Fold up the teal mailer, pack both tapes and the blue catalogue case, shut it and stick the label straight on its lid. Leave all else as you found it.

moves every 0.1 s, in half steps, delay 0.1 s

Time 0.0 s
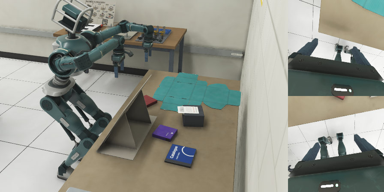C528 R458699705500600500476500403110e413656645 L506708798500600500476500403110e460664856

hold
R500496500 L500496500
R500486500e500486500 L500486500e500486500
R500472500e500470500 L500472500e500470500
R500458500e500458500 L500458500e500458500
R500448500e500454502 L500448500e500454498
R500448500e500454502 L500448500e500456498
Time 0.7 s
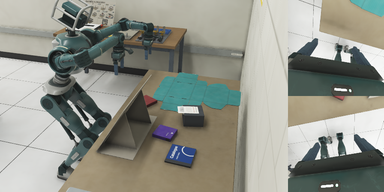C528 R458694705500600500476500403110e413650645 L506703798500600500476500403110e460659856

R500454500e500458500 L500454500e500458500
R500460500e500458500 L500460500e500458500
R500460500e500458500 L500460500e500458500
R500458500e500458500 L500458500e500458500
R500458500e500458500 L500458500e500458500
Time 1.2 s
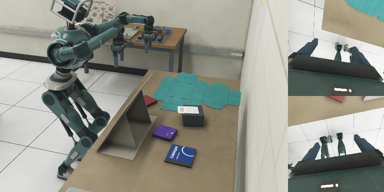C528 R458681705500600500476500403110e413639645 L506690797500600499476500403110e460648856

R500460500e500460500 L500460500e500460500
R500462500e500462500 L500462500e500462500
R500464500e500462500 L500464500e500462500
R500464500e500462500 L500464500e500462500
R500464500e500462500 L500464500e500462500
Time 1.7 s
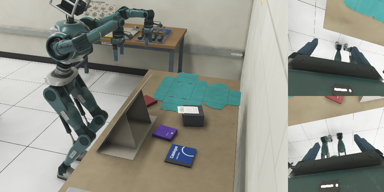C528 R458671705500600500476500403110e413628645 L506680797500600499476500403110e460637856

R500470500e500466498 L500470500e500464502
R500482500e500476498 L500482500e500474502
hold
R500500500
hold
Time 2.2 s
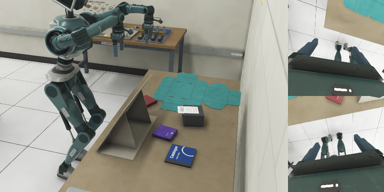C528 R458665705500600500476500403110e413621645 L506674797500600500476500403110e460630856

hold
R498504498500500500460 L497504497500500500460
R496538481500502500460 L478530479500502500460
R491574461500502500460 L460560458500502500460
R487594448500502500460 L449576447500502500460
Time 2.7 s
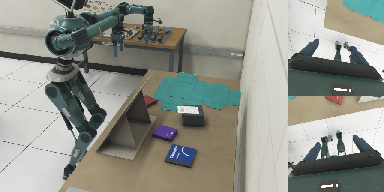C528 R458668704500600500476500403100e413623644 L505676796500600499475500403099e460631856

R487596448500504500460 L447578447500502500460
R489596450500504500460e462542467 L447578447500504500460
R489596450500502500460 L447578447500504500460
R487596450500502500460 L447578447500502502460
R487596450500504500460 L449576447500502502460e523524462
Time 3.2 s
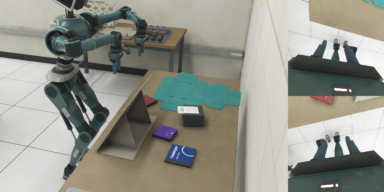C528 R455693690500600500473500404055e404635634 L491697782501600500473500404054e464637852

R487594450500504500460 L449576447500504500460e522520458
R488588452500502500464e472534487 L450572450500504500465
R493556470 L468546468
R498518489 L491514488498500500500
hold
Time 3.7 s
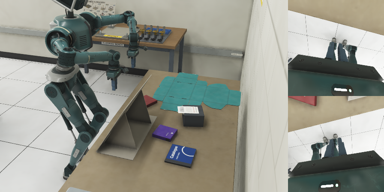C528 R452715679500600501471501404010e396644630 L479714769500600501471501404009e469643842

R500498500
hold
hold
hold
R502498500 L502498500
hold
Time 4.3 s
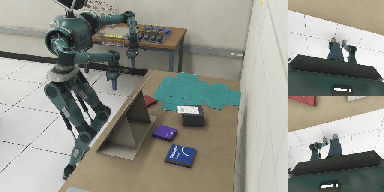C528 R452715679500600500471500404000e396645630 L479715770500600500471500404000e469643842

hold
hold
B503501500
B510505500
B521510499
B533515498
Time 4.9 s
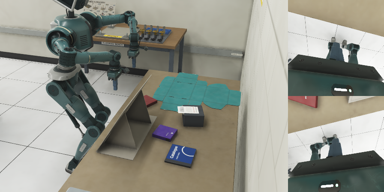C528 R454714679500600501471501404000e397645630 L482714770500600500471500404000e471643842

B543520498
B551524498
B557527498
B560528498
B561528498
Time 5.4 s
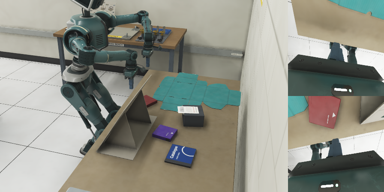C528 R481714684500600500470500404000e421645635 L509714774500600500470500405000e496643846

B560528497
B557526497
B551524498
B543520499
B533516499
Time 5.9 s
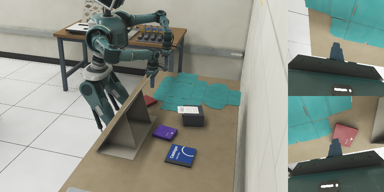C528 R512715689500600500470500405000e453645641 L541715779500600500469500405000e530643851

B522510499
B511505499
hold
hold
hold
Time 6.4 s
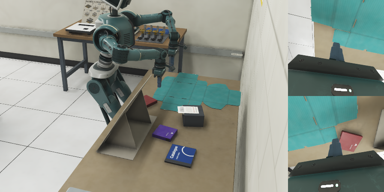C528 R521715690500600500469500405000e464645642 L550715780500600500469500405000e541643853

hold
hold
R505528507 L503528495
R509558514 L506558491
R512574517 L507574489
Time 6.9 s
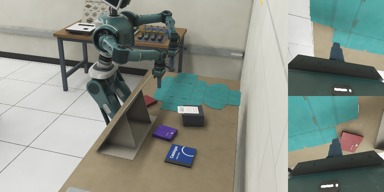C528 R521718691500600500470500405000e464645643 L550718780500600500469500405000e541644852

R513572513 L505572489
R508572510 L504572493
R506570508498500500500 L503570495500498500500e504528482
R503556505 L503556497e502524482
R502536502 L500536498
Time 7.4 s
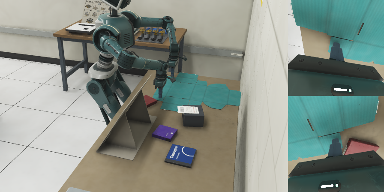C528 R524737694500600500470500405000e472653646 L552737778500600500470500405000e543654847

R500518500 L500516500
hold
hold
R496510519502498500500 L489512520
R491508537502496500500 L478508540500498502500
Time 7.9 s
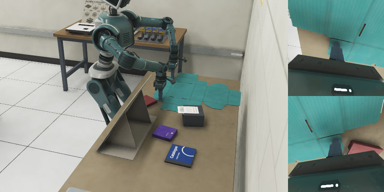C528 R524739694500600499469500405000e473654647 L552738777501600500470500405000e543655846

R485508558502494502500 L469508563502494502500
R481508563500494502500 L468508569
R482508560500494500500 L467508564502494502500
R486508550502496500500 L473506555
R490508535 L482492543
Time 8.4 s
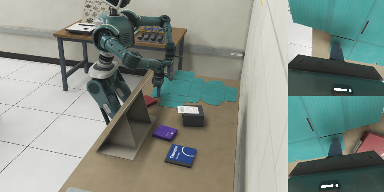C528 R521739707501600499474499403000e479656650 L545738791500600499474499403000e538654859

L495478532502498500500
L507470530e485478529
Re504498501 L511480540e479480536
L511502542e480490532
L510522535e485504521
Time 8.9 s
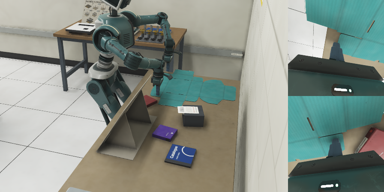C528 R520739710500600500474500403000e481657651 L545734801500600500475500403000e533651868

L506532520
L503530507
L500520500
hold
hold
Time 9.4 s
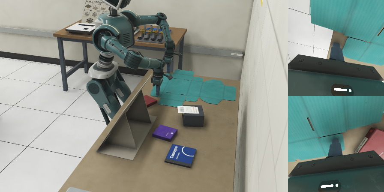C528 R520739710501600500474500403000e481656652 L546739805501600500475500403000e532653871

L500494500
L502478498
L510470492500502500500
L517476489500504500500
L517498489500504500500
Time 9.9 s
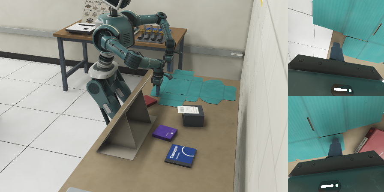C528 R520739710500600500474500403000e481656651 L547735804500600500474500403000e531651871

L512518494500504500500
L505530497
L502530498
L500520500
hold
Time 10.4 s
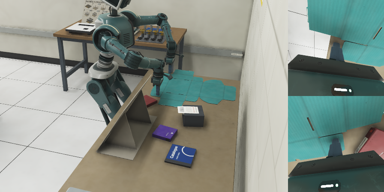C528 R520739710501600500474500403000e481656651 L549739803500600500472500404000e533653869

hold
L495506485
L492500473
L492492472
L497478487e506484491
L495460485
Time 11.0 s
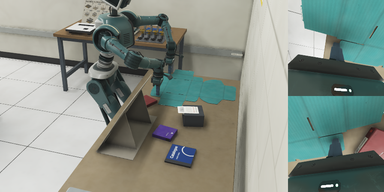C528 R520739710500600500474500403000e481656651 L548739800500600501472501404000e535654866

L493448476
L490442463
L485446449
R497508503 L481462432
R497508503502498500500 L477482421496502501500
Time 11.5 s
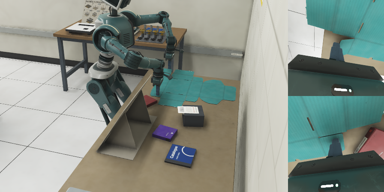C528 R520739709500600499474499403000e481656651 L547726794501600501472502404000e536648864

L475506420493502503500
L478520427487500505500e519514453
L482540436476500507500
R498506502 L485554447472500508500
R495494495 L490558465476500507500
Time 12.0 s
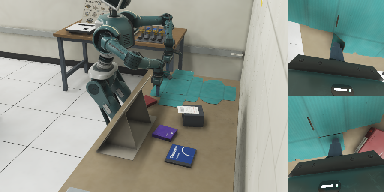C528 R520739710501600500475500403000e481656651 L541728775498600492471491405000e542651851

R492484482 L493554478485500505500
R487488450500504500500 L496534491
R482502428500506500500 L499514496
R486518443500506500500 L498512502
R495524476
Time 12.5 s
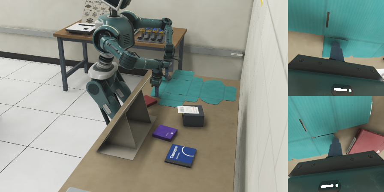C528 R517737701500600500473500404000e473655646 L540737770495598479472479406000e541658851

R500518498
R500508500
hold
hold
R505506513
R510500527
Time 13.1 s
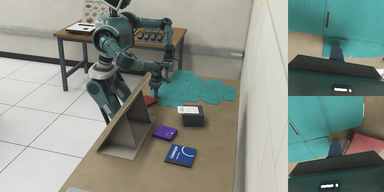C528 R517739698500600500471500404000e470656645 L540737770495598479472479406000e541658851

R512492529502498500500
R507480516
R507460514
R509446523
R514442536
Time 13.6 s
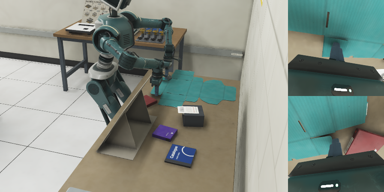C528 R518734702499600499472499404000e474655647 L540737770495598480472479406000e541658851

R517448551
R522462567
R525480580
R526508584509500498500
R524524575513500495500e543514535
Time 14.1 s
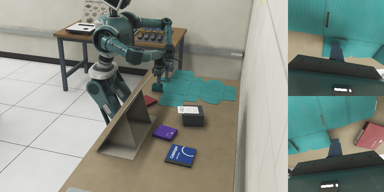C528 R522724716500600500472500404000e483651652 L540737770495598480472479406000e541658851

R520542564522500493500e519528517
R517552553529500490500
R512550536525500491500
R506536518513500495500 L498506502502500500500
R501498496498500502500 L501480506509500498500
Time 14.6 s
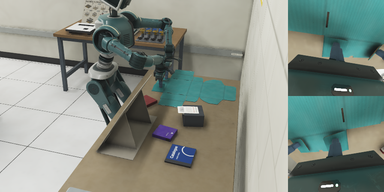C528 R526735730506598518472519406000e488659657 L540737770495598480472479406000e541658851

R493464476487500505500 L507450516517500496500
R486446454476500507500 L514434538526500494500
R482450436469500509500 L521444562531500491500
R484472418478500507500 L534472584522500493500
R489496407 L546496597e474484570
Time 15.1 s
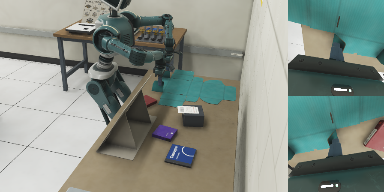C528 R524726720501600502472502404000e487653656 L543725779500600498472498404000e542650851

R498510401 L558512597e466494578
R508514403 L565514591e466500566
R518516404 L572516586e469504552
R528516406 L578516581e475504539
R536518408 L583518577e484504525
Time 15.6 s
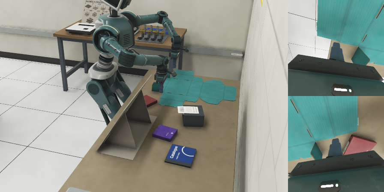C528 R526728695500600501472500404000e473651646 L559728803500600500472500404000e534648868

R542522415 L587524569
R549534429 L586536553500500500500
R549544448 L576550536
R531544470e525514514 L547548517
R512534491 L518536504
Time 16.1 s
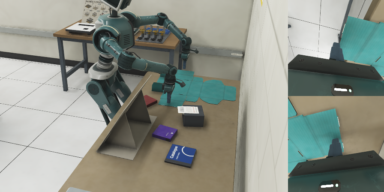C528 R537737676500600500472500404000e472654646 L580737818500600500472500404000e533652869

R500518500 L500518498
hold
hold
hold
hold
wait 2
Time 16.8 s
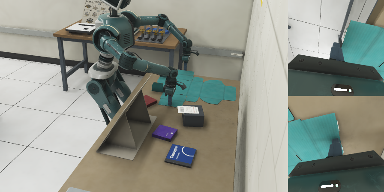C528 R538739676500600500472500404000e474655647 L581740818500600500472500404000e534654867

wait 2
L497498487
L495492478500498500500
L494484480
L496472489
L496456483
L494442472
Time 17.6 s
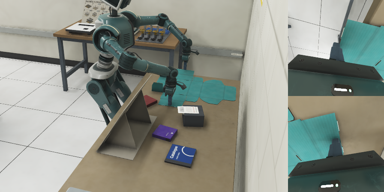C528 R538739676500600500472500404000e474655647 L580737816500600501473501404000e534653867

L489436457
L484440443
L480456426
Re502502500 L475478412e525486454
L472506405493500503500e526500449
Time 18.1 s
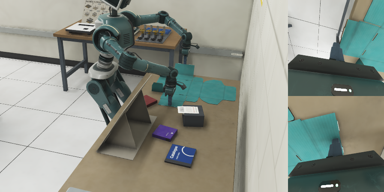C528 R538739675500600499472500404000e474655647 L577722805501600501473501404000e536647864

L475524412487500505500e520514457
L479546423478500507500
R498506502 L483564439472500508500
R497496495 L487572458476500507500
R493484484 L493568476485500505500
